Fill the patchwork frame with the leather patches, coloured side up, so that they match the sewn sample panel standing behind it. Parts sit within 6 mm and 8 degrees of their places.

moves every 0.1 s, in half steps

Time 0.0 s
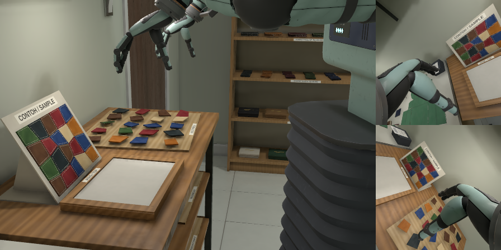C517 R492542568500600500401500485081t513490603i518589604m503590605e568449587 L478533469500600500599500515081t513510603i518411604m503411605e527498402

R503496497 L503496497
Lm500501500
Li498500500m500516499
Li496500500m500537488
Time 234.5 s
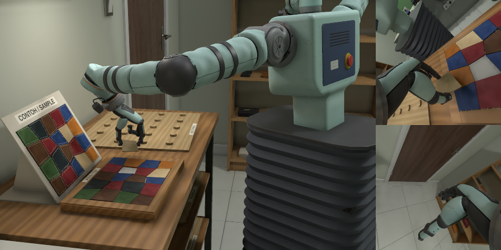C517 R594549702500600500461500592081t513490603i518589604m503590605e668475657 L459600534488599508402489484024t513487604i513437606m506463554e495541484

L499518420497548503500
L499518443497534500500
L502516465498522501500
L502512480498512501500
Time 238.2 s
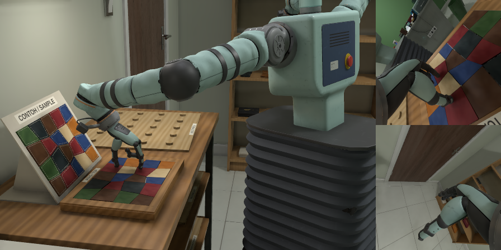C517 R594549702500600500461500592081t513490603i518589604m503590605e668475657 L460608517499600507401498514034t513493604i513429606m506464562e496543483

L504484502499498498500
L505468506499492498500
L508458519500474500500
L510454534498458501500
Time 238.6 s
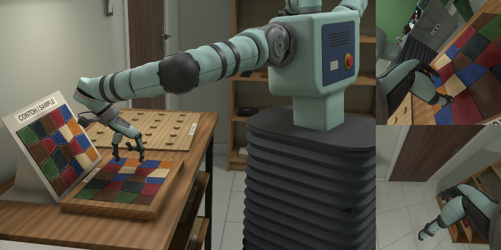C517 R594549702500600500461500592081t513490603i518589604m503590605e668475657 L461603519499600507400498505034t513493604i513429606m506464562e496538482

L512454542497448500500
L513456547499440498500
L513460549499438498500
L513464549499438498500
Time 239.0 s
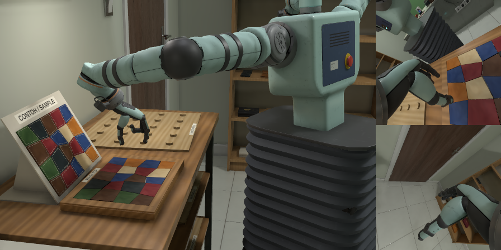C517 R594549702500600500461500592081t513490603i518589604m503590605e668475657 L463594529497600503407498462034t513493604i513429606m506464562e497530480

L513464549500438497500
L514466548500438497500
L514468548500438497500
L513468549500438497500
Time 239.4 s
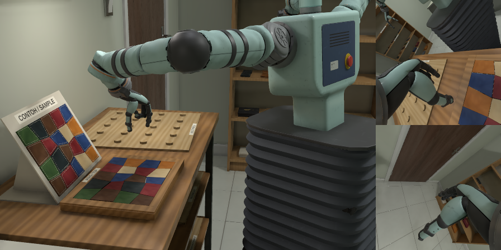C517 R594549702500600500461500592081t513490603i518589604m503590605e668475657 L466587540498600500435499424034t513493604i513429606m506464562e502527477

L511470548500438497500
L513472547502440499500
L512474539502448499500
L510480531502460499500
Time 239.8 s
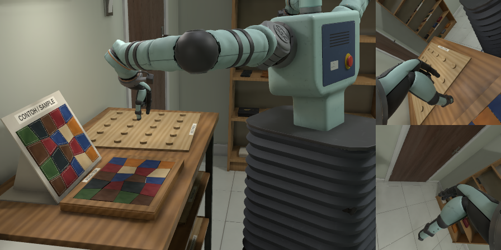C517 R594549702500600500461500592081t513490603i518589604m503590605e668475657 L468581550500600499474499403034t513493604i513429606m506464562e505526474

L507486520502474499500
L505490512503484500500
hold
L502496499500498500500
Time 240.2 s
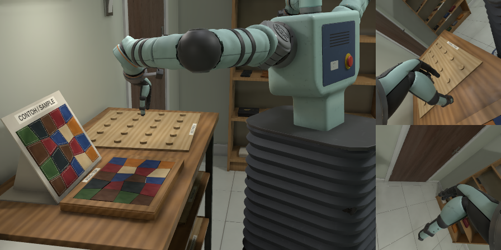C517 R594549702500600500461500592081t513490603i518589604m503590605e668475657 L469580554500600500488500401034t513493604i513429606m506464562e506526473

hold
L503498500
hold
hold
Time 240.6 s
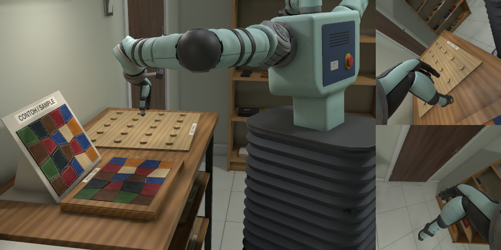C517 R594549702500600500461500592081t513490603i518589604m503590605e668475657 L469580554500600500489500401034t513493604i513429606m506464562e506526473

hold
hold
hold
hold
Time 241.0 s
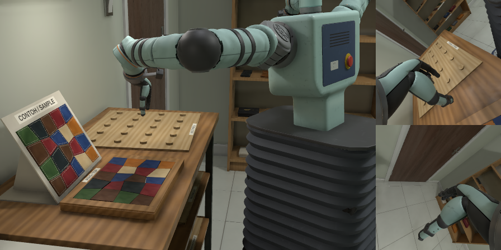C517 R594549702500600500461500592081t513490603i518589604m503590605e668475657 L469580554500600500488500401034t513493604i513429606m506464562e506526473

hold
hold
hold
hold
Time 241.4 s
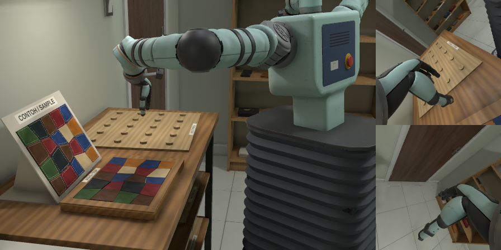C517 R594549702500600500461500592081t513490603i518589604m503590605e668475657 L469580554500600500488500401034t513493604i513429606m506464562e506526473

done
